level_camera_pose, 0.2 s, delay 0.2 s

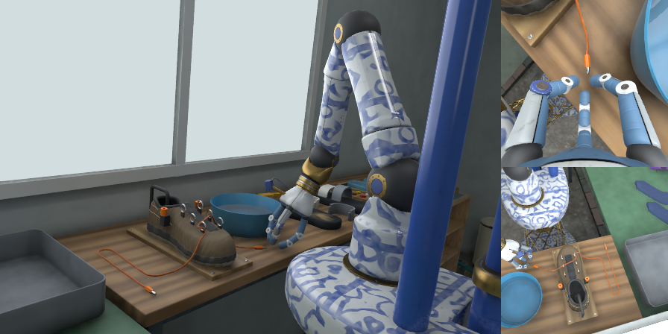R 103 403 1041, -43 89 -17, 35 34 87, 20, tips 0 -18 146, 15 9 146, -16 10 147. Base. Camera 431, 2 20 98, 100 -9 0
R526601510457589483535534587020t500500500i500500500m500500500 B500500500

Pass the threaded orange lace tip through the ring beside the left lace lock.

R518601510466593491582535546021
